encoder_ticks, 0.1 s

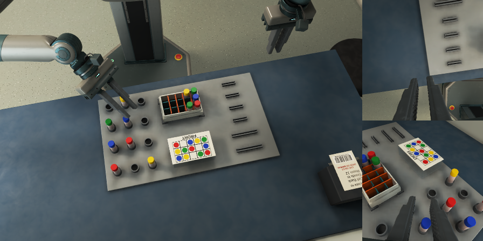R joints 90 37 -91 123 -120 53 44, 601 11 918, 43 57 -70, 80 -60 0, 28. L joints 131 76 -111 113 106 -103 45, 461 478 1013, 0 0 -100, 14 -99 0, 17. Torso joints 594. Base. Camera 1053 152 1791, -42 2 -91, 6 100 0
3071,2467,1010,3449,678,2646,2544,28,3536,2913,783,3330,3256,872,2560,17,594,0,0,2048

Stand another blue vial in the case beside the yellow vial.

3045,2495,1001,3448,663,2625,2518,28,3535,2913,782,3330,3255,872,2559,17,594,0,0,2048
